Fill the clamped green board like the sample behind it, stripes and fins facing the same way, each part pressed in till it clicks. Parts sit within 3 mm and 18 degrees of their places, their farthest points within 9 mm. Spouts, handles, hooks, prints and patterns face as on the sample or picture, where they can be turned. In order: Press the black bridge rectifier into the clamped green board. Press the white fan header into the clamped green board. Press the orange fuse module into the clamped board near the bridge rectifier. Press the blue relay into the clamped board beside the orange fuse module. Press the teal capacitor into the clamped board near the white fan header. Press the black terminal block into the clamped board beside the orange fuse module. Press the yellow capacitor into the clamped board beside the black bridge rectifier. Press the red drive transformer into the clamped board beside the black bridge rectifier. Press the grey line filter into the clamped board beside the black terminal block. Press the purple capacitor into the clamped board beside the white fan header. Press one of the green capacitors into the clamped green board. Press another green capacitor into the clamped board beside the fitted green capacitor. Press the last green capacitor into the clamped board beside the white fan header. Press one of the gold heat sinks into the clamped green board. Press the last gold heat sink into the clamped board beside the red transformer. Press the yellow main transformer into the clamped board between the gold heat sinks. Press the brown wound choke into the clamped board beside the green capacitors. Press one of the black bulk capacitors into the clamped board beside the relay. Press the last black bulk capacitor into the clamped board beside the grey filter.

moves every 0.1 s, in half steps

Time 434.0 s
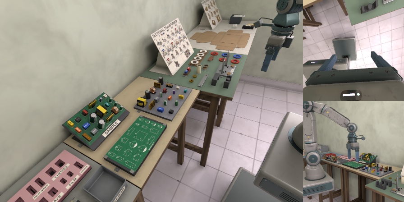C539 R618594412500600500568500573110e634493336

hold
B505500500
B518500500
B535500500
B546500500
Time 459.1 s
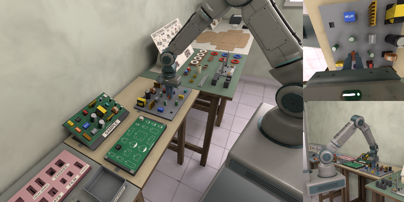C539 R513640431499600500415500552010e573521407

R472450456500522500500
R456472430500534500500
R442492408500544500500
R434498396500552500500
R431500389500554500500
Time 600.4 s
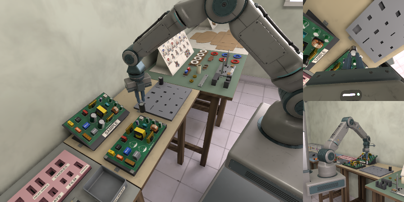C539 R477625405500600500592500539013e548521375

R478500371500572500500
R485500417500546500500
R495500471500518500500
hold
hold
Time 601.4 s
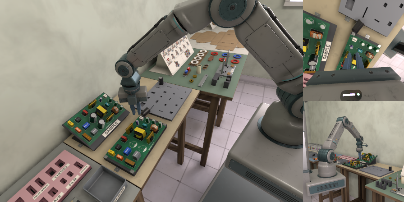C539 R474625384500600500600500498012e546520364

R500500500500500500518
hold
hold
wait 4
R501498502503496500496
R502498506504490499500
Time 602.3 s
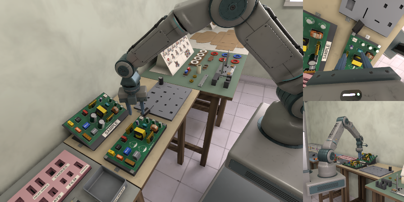C539 R474625384500600502600500500042e546520364

R504498512508474501500
R505500522515456503500
R508498529522436505500
R508496535526424507500
R506496536527420511500
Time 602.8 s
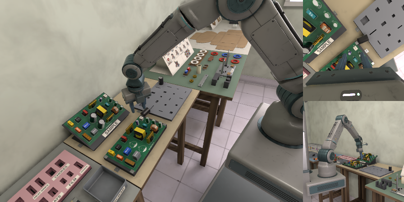C539 R475625391490598517587500549042e550517364

R504496533525420516500
R504496530522418521500
R504496530519418523500
R504496527514424524500
R504498520509430524500
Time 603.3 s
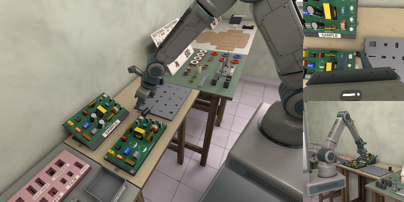C539 R476624398458590515533500595042e561510373

R503500516505438522500e549504602
R503498516502444519500e552516612
R503500513501448517500e555530623
R504500512499448518500e565548635
R507504512495444519500e572572650
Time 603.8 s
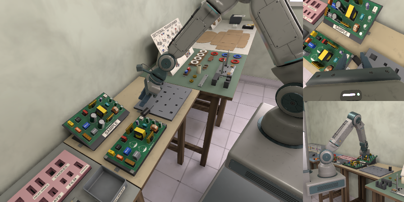C539 R477624402441580491483499599042e575516402

R507504512494440521500e576598652
R508514514491438520500e571624646
R510530512489438522500e560650632
R510540510489448519500
R508542507492466512500
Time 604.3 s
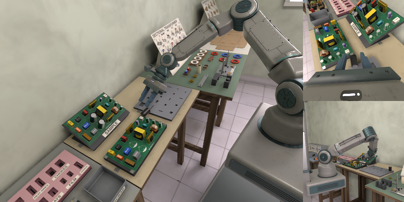C539 R479630405442568455438499578042e591547436

R506534501495482504500
R502524499
R500514500500498500500
hold
R500504500
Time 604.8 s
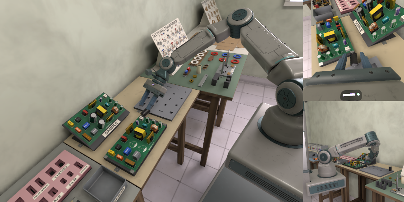C539 R479634405444566451433499575042e591556440

hold
hold
hold
R502508499498498501500
R503518500498494501500
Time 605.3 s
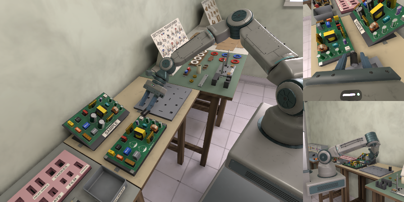C539 R480635405444566450433499574042e591557441

R504536502498494501500
R503544500498494501500
R500536500
R500518500
R500506500
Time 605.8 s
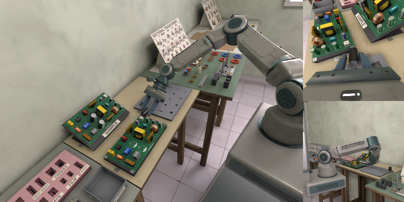C539 R480643405445565447430499571042e590565443

R500502500500500500460
R500500500500500500460
R500500500500500500471
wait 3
R500498500
R503494503
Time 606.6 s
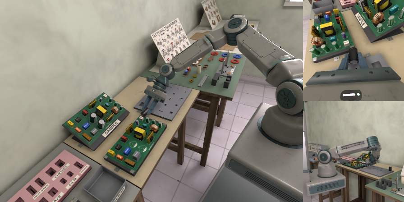C539 R480643405445565447430499571028e590565443

R505488503
R504482502
R500472500
R499448498502502499500
R498426494505506496500
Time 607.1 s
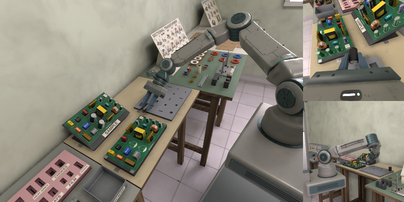C539 R480636406445565448431499572028e592560442

R496418488508512491500
R491428482511520486500
R487456474515528480500
R488482469517532476500
R488496469516534472500
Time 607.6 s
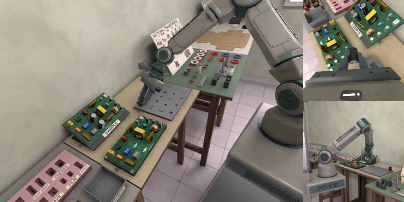C539 R478622399448580469449500586028e584531424

R489500468515536470500
R489502468515538470500
R490502465512538470500
R490500465510538468500
R492500465508536468500
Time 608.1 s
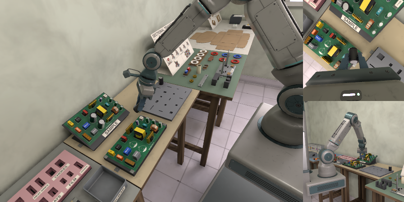C539 R476623391464593491477501597028e566515393

R493500462505536468500
R493502462504538466500
R493502459501538466500
R493502457499536467500
R495502458495536468500
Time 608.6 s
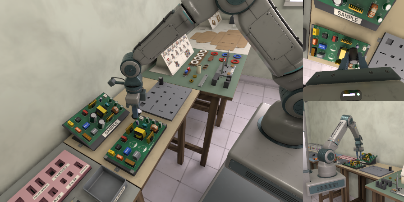C539 R474624381493600501510500599028e552518377

R493502457493536469500
R493500457491536469500
R492500455491536469500
R492500455488536469500
R492502452485536471500
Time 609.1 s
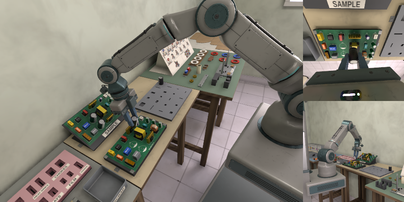C539 R472624369520597490542500591028e540529373

R491502453483536473500
R491508453483534475500
R491522461484530480500
R493534469485524484500
R496540483490514490500
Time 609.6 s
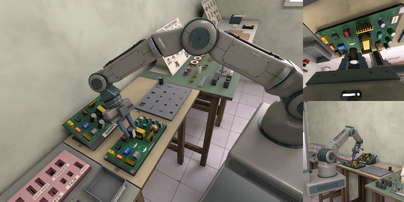C539 R470628358534589469566500575028e531542374

R497538490495508497500
R499528496
R500516500
R501508502500500500500
R502504499
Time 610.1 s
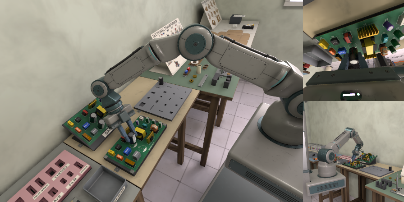C539 R469634357535587466569501572028e529546375

hold
R500500500
hold
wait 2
R502504499
R502510499
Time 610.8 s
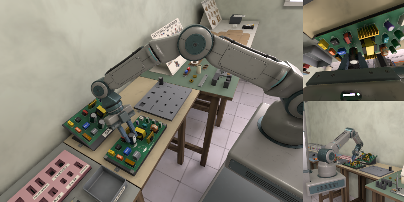C539 R469635357535587466569501572028e529547375

R501514502
R501514502
R500512500
R500514500
R501518502
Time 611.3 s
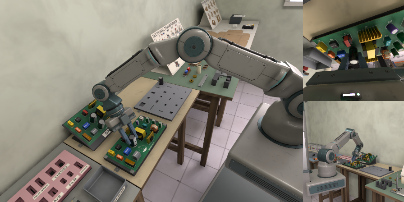C539 R469638357535587465569501572028e528548375

R501522502
R503528500
R504528499
R504526499
hold
hold
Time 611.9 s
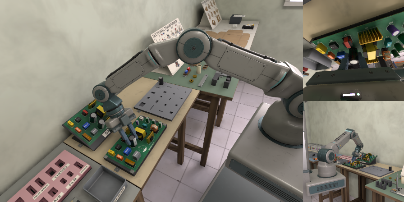C539 R469639357535587465569501572028e527550375

R503516500
R500506500
R500500500
R500496500
hold
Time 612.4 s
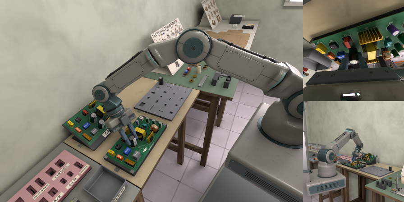C539 R469639357535587466569501572028e528549375

hold
R500496500500500500510
R500496500500500500507
R501496502
hold
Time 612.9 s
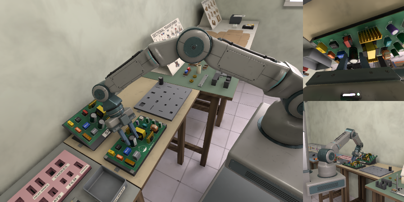C539 R469639357535587466569501572035e528549375

R500494500
R502484499
R502464499
R500440500
R501438507500502500500
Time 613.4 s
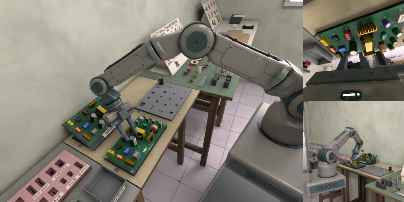C539 R469629357535587466569501572035e530545374

R505456516501506502500
R513480538503512503500
R519492565507522505500
R526500592509532505505
R532502610512538508500
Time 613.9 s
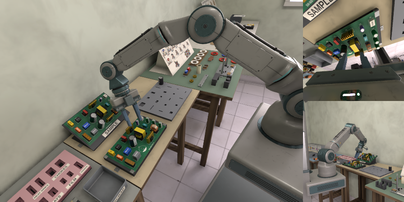C539 R473625370527590465580500561040e537536380

R534502619512540508500
R537500622513540507500
R535502623515540506500
R535502623515542506500
R536502625517542505500
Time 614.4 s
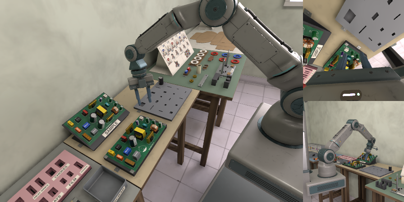C539 R482626402508595470596501527040e548528389

R536500625517542502500
R538500624517540502500
R538502624516540500500
R539502625517540499500
R539500625516542497500
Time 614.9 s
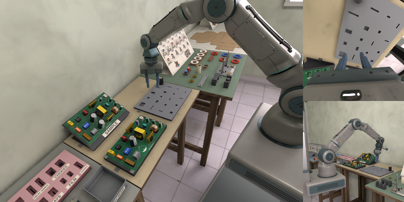C539 R493626438498599485599500486040e554527397

R538500624516542497500
R541500624515540496500
R538502614515538496500
R534504599513534494500
R525510575511524494500
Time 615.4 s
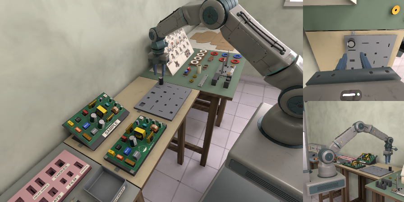C539 R501627466498600497590500456040e554533405

R515518547507514497500
R508522522504508499500
R503518507
R501512502500500500500
hold
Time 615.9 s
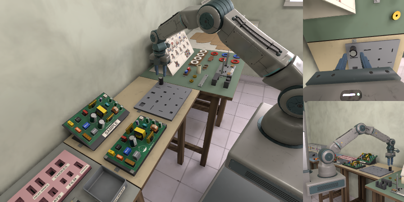C539 R504631473500600500586500449040e553538408

R499502498
hold
hold
hold
R500508500
R500520500
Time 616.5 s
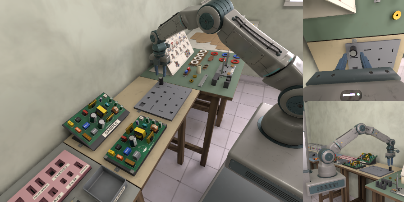C539 R504632472500600500586500449040e553538408

R500538500
R497548500
R498540501
R500522500
hold
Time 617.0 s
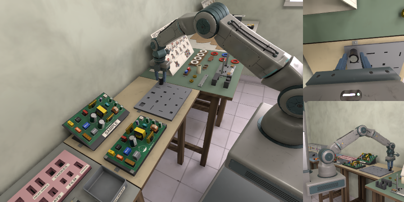C539 R503641472500600500586500449040e551542410

R500502500500500500460
R500500500
hold
hold
R500498500
R500490500
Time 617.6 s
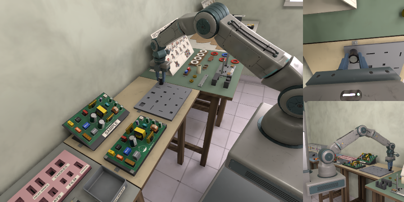C539 R503641472500600500586500449028e551542410

R500474500
R500448497
R499428496500496500500
R496430480500486500500
R493450462500472500500
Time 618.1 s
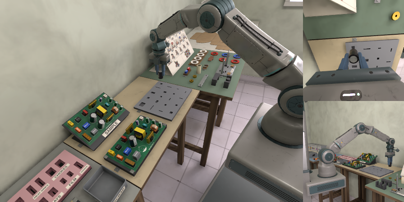C539 R503628471500600500588500453028e553536407

R487474436500452500500
R482490417500436500500
R478498400499426498500
R479500394499422498500e515460465
R477500392500420500500
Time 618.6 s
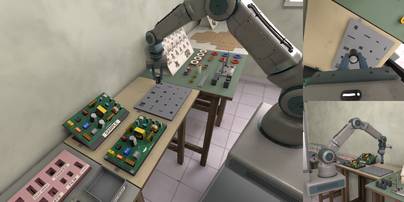C539 R499625451500600500600500501028e556524397

R479500394500420500500
R477500392499420498500
R477500392499420498500
R477498392500420500500
R477498392498420501500
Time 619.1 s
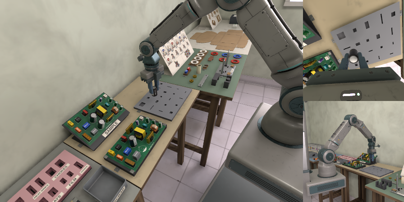C539 R493625423500600500573500569028e559517388

R477500392498420501500
R477500395499420498500
R477500392500420500500
R477500392500420500500
R477498392500420500500
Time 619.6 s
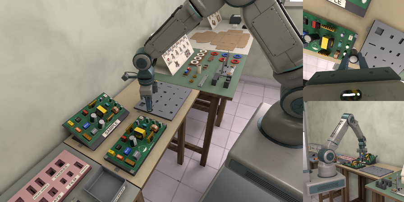C539 R487625391500600500500500600028e558515381

R477498392499420498500
R477500392500422500500
R477500395498422501500
R478502397498424501500
R480506405500430500500
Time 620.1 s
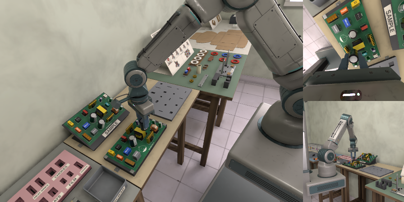C539 R481625363500600499434500575028e553516376

R484518426500444500500
R490530449500462500500
R493536475498480501500
R498536488
R502526499500498500500
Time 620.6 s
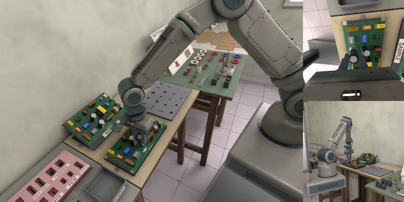C539 R479631351500600499414500551028e547522374

R501516502
R498506501
R498504501
hold
hold
